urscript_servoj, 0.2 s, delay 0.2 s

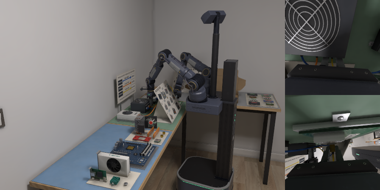R joints 18 60 -9 104 52 62 13, 374 -108 44, -13 90 -41, -99 -15 -1, 17. L joints -15 57 -10 89 -17 40 32, 510 113 45, -3 -1 -100, 15 -99 0, 20. Torso joints 589. Base. Camera -501 2105 748, 47 -84 -26, -88 -48 -2
servoj([0.3129, 1.0521, -0.1637, 1.8215, 0.9100, 1.0790, 0.2326]) # right
rq_move(217) # right
servoj([-0.2653, 0.9959, -0.1762, 1.5565, -0.2922, 0.7009, 0.5537]) # left
rq_move(210) # left
set_torso([0.589])
set_base([0.000, 0.000, 0.0000])

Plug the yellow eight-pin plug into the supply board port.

servoj([0.3130, 1.0538, -0.1655, 1.8203, 0.9082, 1.0838, 0.2402]) # right
rq_move(187) # right
servoj([-0.2663, 0.9956, -0.1765, 1.5583, -0.2921, 0.7010, 0.5546]) # left
rq_move(182) # left
